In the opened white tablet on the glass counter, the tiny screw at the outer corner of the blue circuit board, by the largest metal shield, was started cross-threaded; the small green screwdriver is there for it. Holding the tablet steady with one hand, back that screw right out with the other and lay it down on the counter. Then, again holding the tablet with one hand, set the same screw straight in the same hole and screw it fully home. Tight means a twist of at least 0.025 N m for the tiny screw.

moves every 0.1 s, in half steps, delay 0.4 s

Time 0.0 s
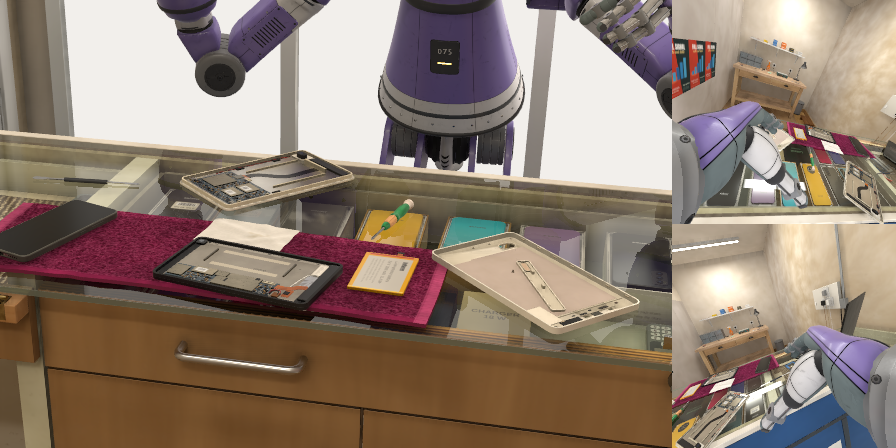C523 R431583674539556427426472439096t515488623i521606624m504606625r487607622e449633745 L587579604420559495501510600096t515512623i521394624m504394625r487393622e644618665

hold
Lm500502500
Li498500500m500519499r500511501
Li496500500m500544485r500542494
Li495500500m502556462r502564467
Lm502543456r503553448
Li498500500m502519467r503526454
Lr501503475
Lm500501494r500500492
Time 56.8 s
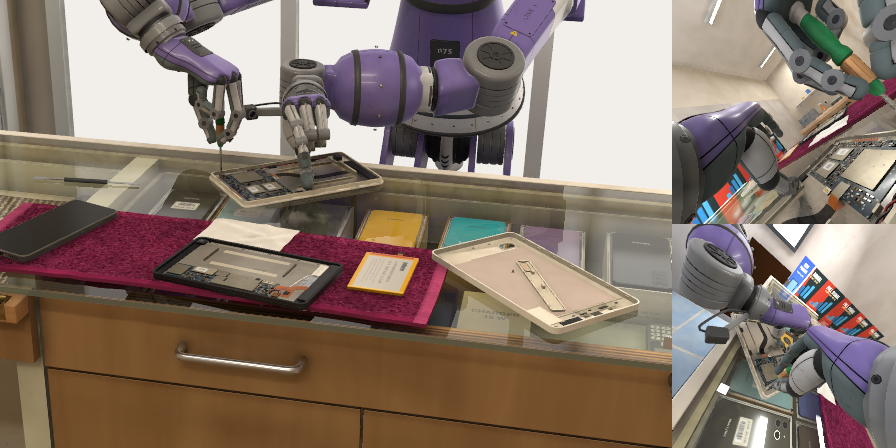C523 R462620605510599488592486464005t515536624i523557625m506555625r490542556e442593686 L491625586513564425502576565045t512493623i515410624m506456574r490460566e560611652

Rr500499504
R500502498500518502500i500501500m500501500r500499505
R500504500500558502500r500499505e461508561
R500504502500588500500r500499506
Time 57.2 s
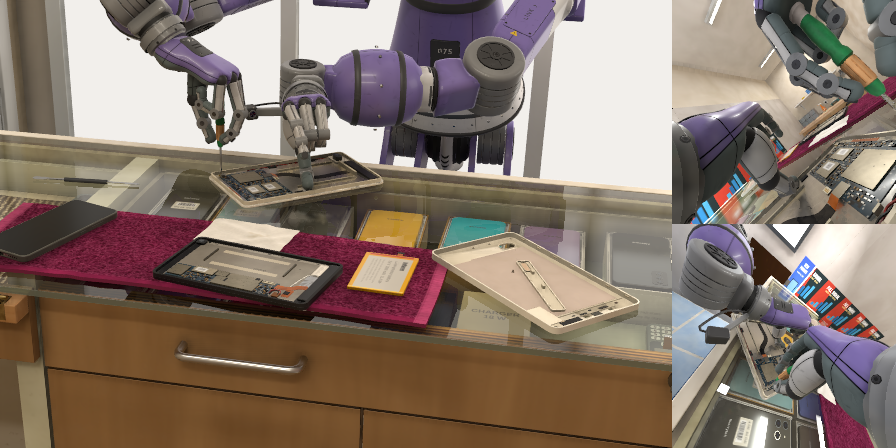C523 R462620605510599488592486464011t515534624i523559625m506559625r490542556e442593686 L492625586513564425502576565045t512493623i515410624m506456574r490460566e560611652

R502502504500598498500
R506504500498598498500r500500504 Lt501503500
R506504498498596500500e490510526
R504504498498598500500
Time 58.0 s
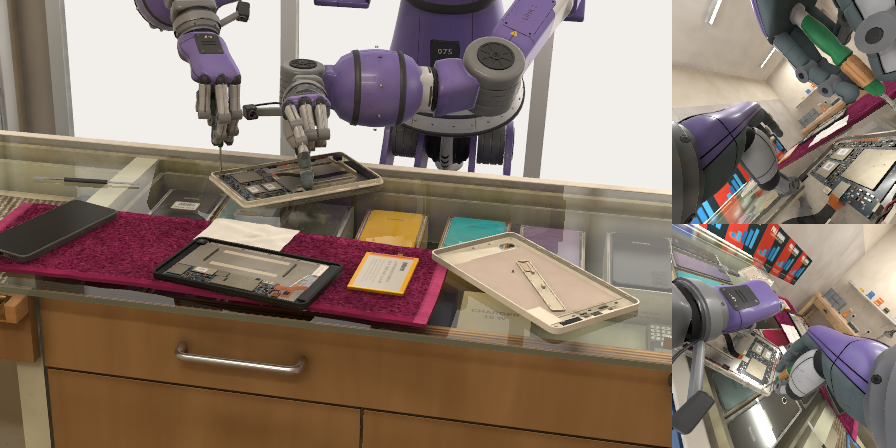C523 R462620605497599486532488406012t515533624i523560625m506561625r490540565e432594702 L492625586513564425502576565045t512493623i515410624m506456574r490460566e561611652

R502504496500604502500
R502502496500590502500t500504500i500497500m500497500
R502502498500556502500t500505500i500496500m500495500
Rt500505500i500496500 Lt502502500
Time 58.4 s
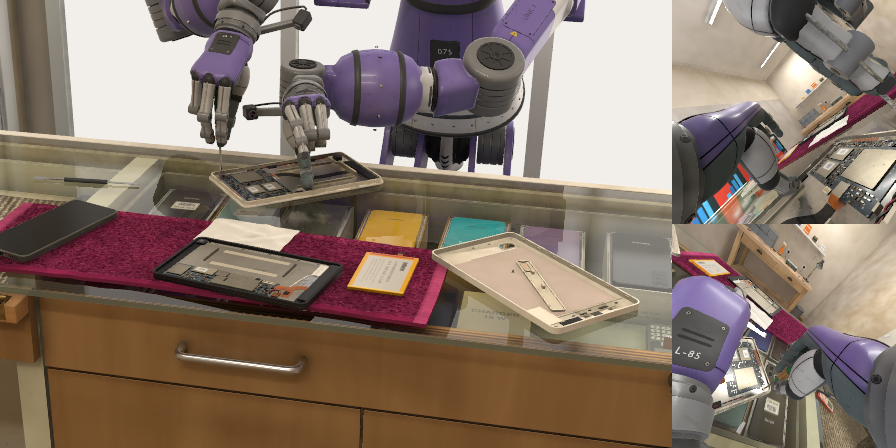C523 R462620605489599491462487408012t515533624i523560625m506561625r490540566e438597693 L492625586513564425502576565045t512493623i515410624m506456574r490460566e560611652

Rt500505500i500496500m500495500
Rt499500500i500496500m501500500
Ri500495500
Rt500506498i500499499m500498499 Lt501502500
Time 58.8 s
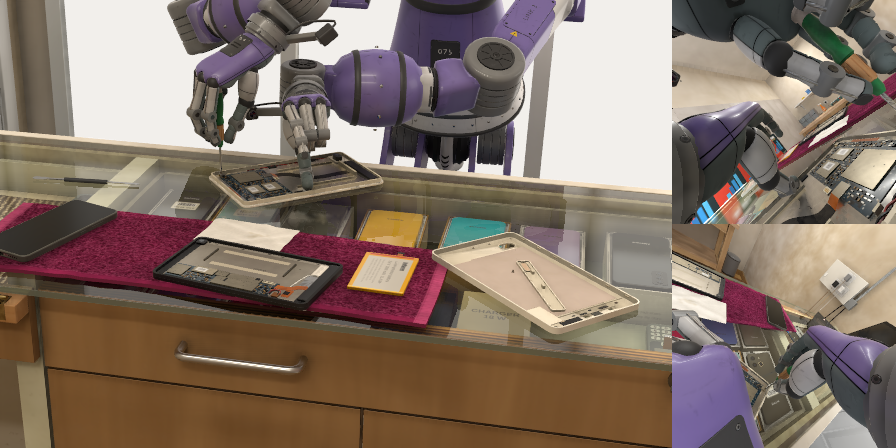C523 R463620605486599499417487445008t515536625i524558625m506558625r490540566e449597679 L492625586513564425502576565045t512493623i515410624m506456574r490460566e560611652

Rt501511497i499499499m499495498r500500498
R500504500502488500500t501513497i499498499m499494498r500500497
R498504500502452500500i499497499e461494543
R496504502500416500500i499496498r500500497
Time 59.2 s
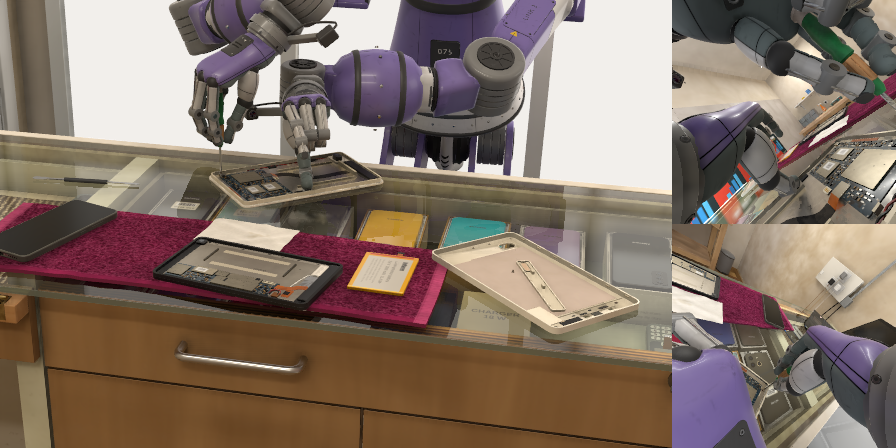C523 R463620605485599499416487447005t515536625i524555626m507557626r490540566e450597678 L492625586513564425502576565045t513493623i515410624m506456574r490460566e560611652

R496504504500400498500r500500497 Lt500502500
R496504504500398498500t500510496m500497498
R498504502500398500500r500500497
R496504502498396500500
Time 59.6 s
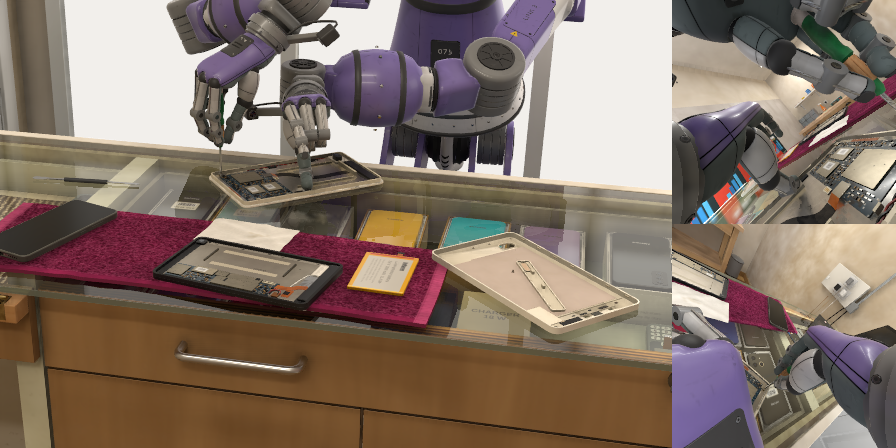C523 R463620605485599498424487436002t516539625i524555626m506555625r490540563e447597681 L492625586513564425502576565045t513493623i515410624m506456574r490460566e560611652

R496502500498400498500 Lt499502500
R494502500500404498500t499509497i499495498r500501498
R496502498500402498500
R496502498500400498500
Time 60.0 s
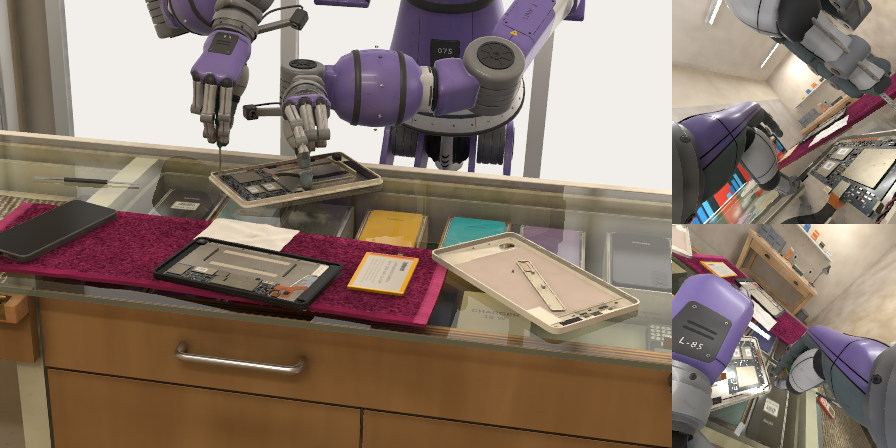C523 R463620605490599489486488402001t516539625i524556625m506555625r490540560e435595698 L492625586513564425502576565045t513493623i515410624m506456574r490460566e561611652

R496502496500402498500r500501499
R498502498500406498500t500507498i499496499m500497499
R502502498500438498500t500502500i500499500m500499500
Rt500499500i500501500m500501500r500499501
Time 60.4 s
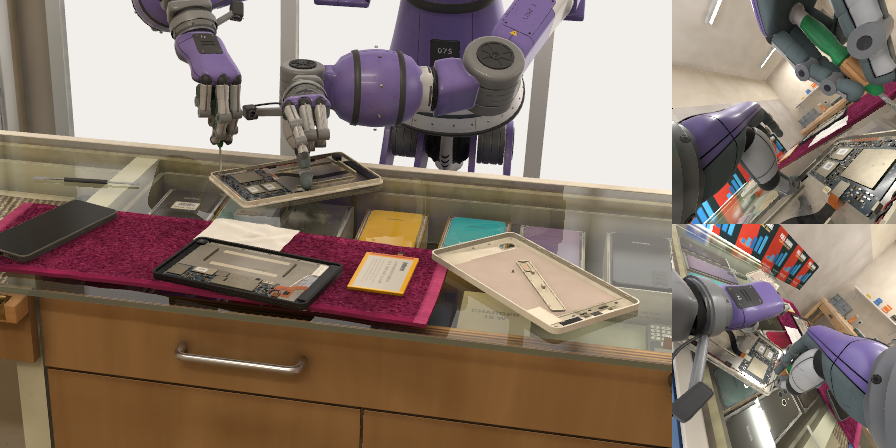C523 R462620605500599486554488416001t516539624i524556625m506555625r490541557e433594701 L491625586513564425502576565045t513493623i515410624m506456574r490460566e560611652

R502502500500494500500i500502500m500502500 Lt499503500
R500502502t500499499i500503500m500503500
Rt500498499i500503500m500503500
R500502500t500497500i500503500m500504500
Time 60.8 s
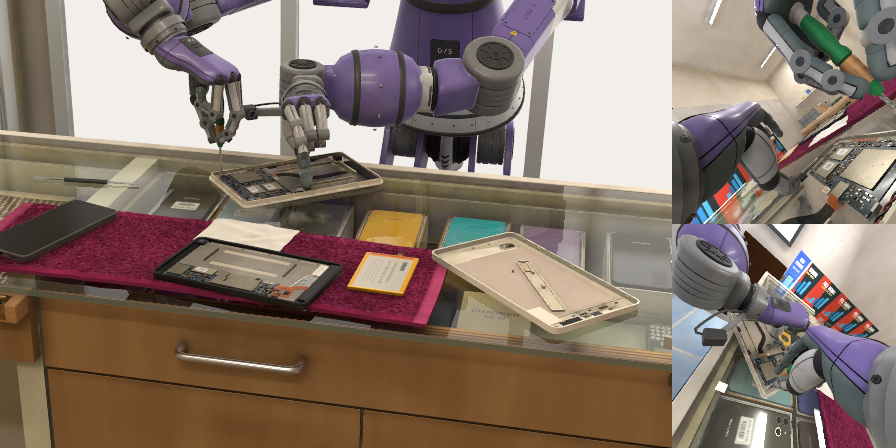C523 R462620605509599488591487462002t516538625i524556625m506555625r490542557e441593687 L491625586513564425502576565045t512493623i515410624m506456574r490460566e560611652

Rt500497500i500501500m500504500
Rt500498500m500502500
Rt500498500r500499504
R500502500500508500500r500499506
